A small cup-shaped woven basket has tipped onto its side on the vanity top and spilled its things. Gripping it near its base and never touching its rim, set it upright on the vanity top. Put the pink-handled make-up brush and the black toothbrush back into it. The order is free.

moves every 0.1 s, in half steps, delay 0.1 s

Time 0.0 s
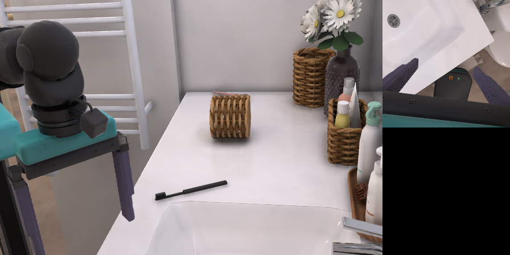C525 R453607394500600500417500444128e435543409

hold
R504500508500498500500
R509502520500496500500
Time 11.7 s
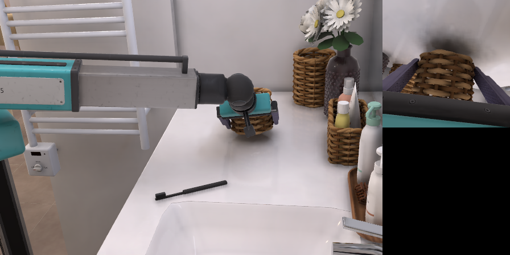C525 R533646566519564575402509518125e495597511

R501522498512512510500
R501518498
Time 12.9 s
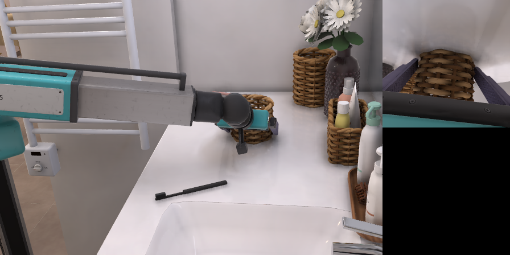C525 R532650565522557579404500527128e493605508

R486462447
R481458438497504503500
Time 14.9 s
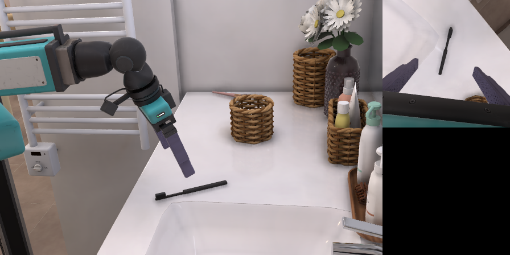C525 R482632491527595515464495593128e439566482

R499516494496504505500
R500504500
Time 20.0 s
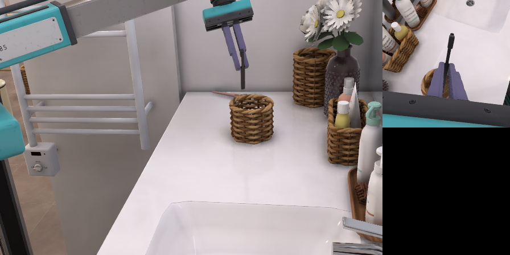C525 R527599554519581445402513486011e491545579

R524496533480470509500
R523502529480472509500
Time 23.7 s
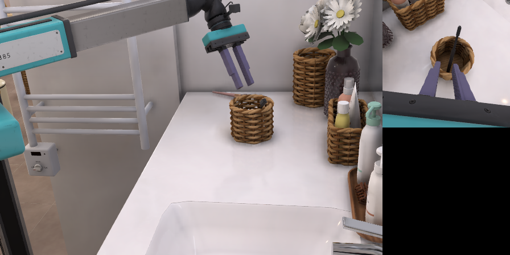C525 R529620578531584455415503448028e487564596

R484504598529478511500
R483508605531478510500
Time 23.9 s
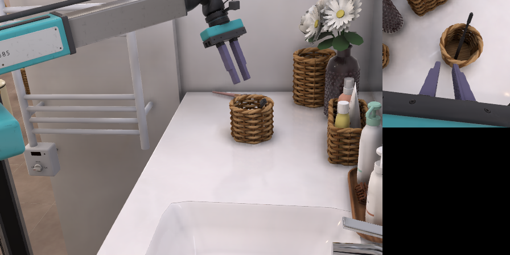C525 R528620588530589466419506442028e486560597

R482510607532478511500
R485514607532478511500
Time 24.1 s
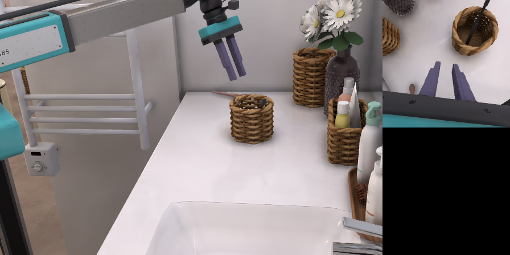C525 R526621600529593479424510436028e485558599

R486518602532478511500
R487524598531480510500
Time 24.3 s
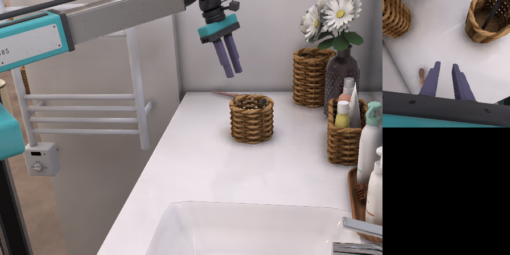C525 R524623611527596493428514432028e485557601

R487528591531480510500
R491532580532478511500
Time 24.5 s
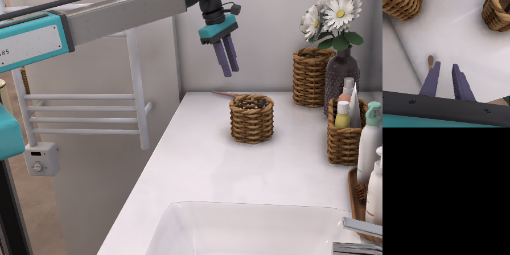C525 R523625622523597505433520428028e486558603

R496536564529480509500
R500542547522486505500
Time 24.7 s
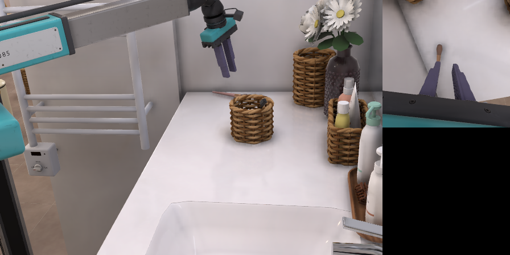C525 R522629630519597518438525426028e488561603

R501534527513492503500
R501516511
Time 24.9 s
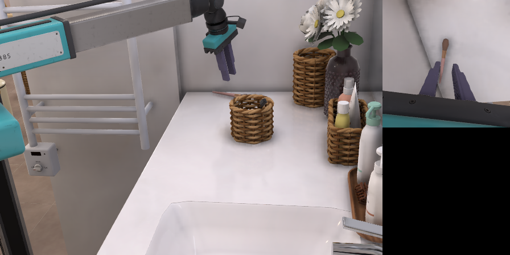C525 R522633634516596525441529425028e490566603

hold
R500500500502500501500
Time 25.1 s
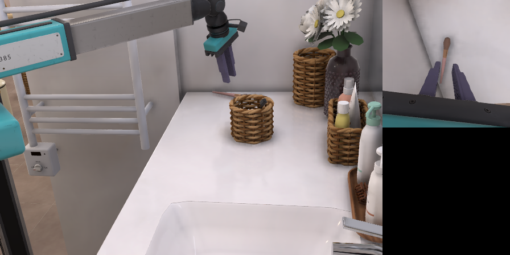C525 R522634635516595526442530425028e490568602

hold
hold
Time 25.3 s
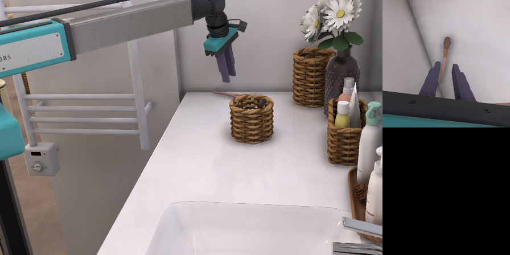C525 R522634635515595527441530425028e490568602

R509518502498502499492
R519536505497504495500
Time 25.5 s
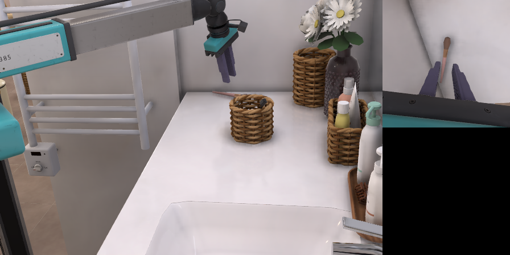C525 R522634635515595527441530425028e491568602

R522550511497506495500
R521554512498504496500
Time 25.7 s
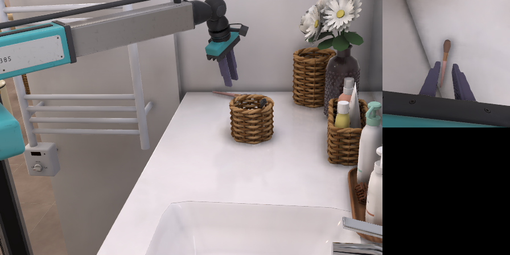C525 R524639636518595525441531426022e491571604

R517550511
R511538509
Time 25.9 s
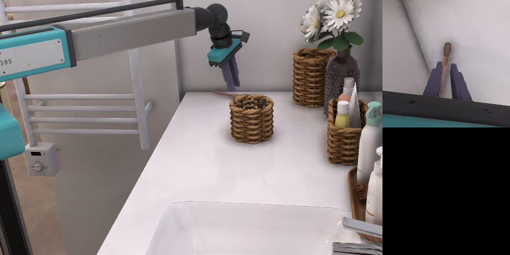C525 R526645637519595524440531426020e492576606

R505530507
R503522505
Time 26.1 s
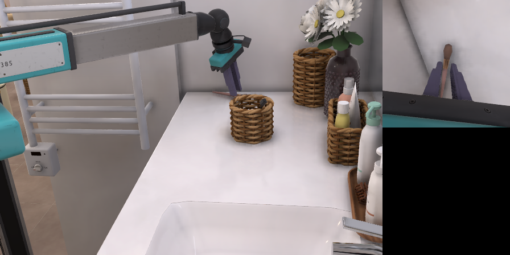C525 R527649638519595524440531426020e493580607

R505516504
R505512504
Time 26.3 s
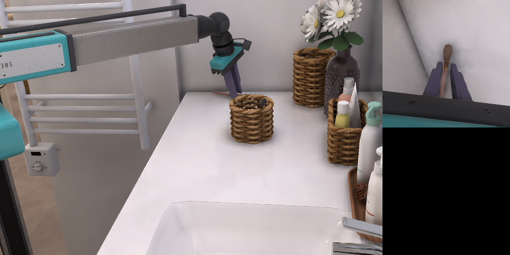C525 R527651639519595524440531426020e494583607

R503508503
hold
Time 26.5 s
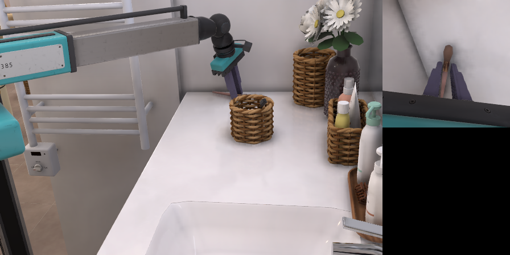C525 R528652639519595524440531426020e494584608

hold
hold
R500502500500500500480
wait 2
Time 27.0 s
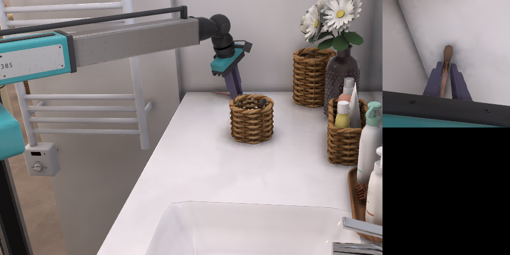C525 R528652639519595524440531426020e494584608

hold
hold
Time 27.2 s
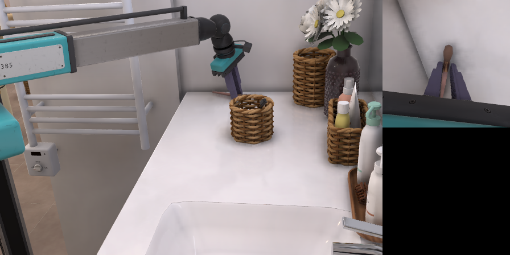C525 R528653639519595524440531426014e494584608

hold
hold
R501478493495502496500
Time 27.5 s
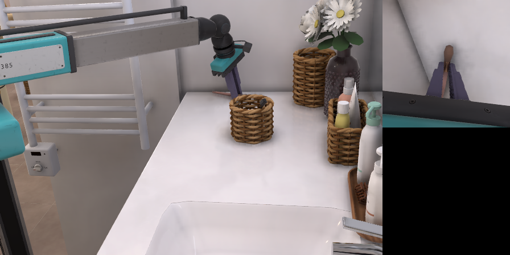C525 R528653639519595524440531426013e494584608

R503454484491502492500
R504440467485502487500
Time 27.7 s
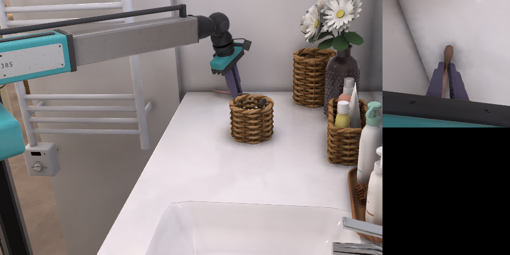C525 R528650638521595522440531426013e493583608

R505436453477504481500
R507434438472504477500
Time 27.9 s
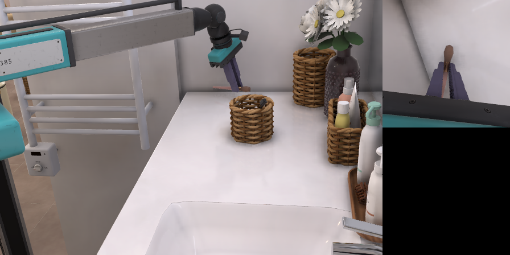C525 R528643634526595516441529425013e491577608

R507428428472504477500
R507428420474504478500
